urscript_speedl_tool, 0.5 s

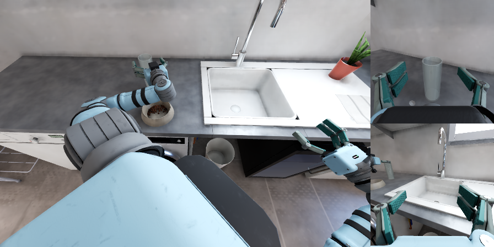R 428 377 232, -33 5 94, 94 0 33, 110. L -166 333 549, -42 11 90, 90 0 43, 110. Camera 1413, 0 83 55, 100 0 0

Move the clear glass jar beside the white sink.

speedl(in_tool([-0.059, 0.000, 0.004, 0.00, 0.00, 0.00]), a=5) # right
rq_move(21) # right
speedl(in_tool([-0.059, 0.001, 0.007, 0.00, 0.00, 0.00]), a=5) # left
rq_move(21) # left
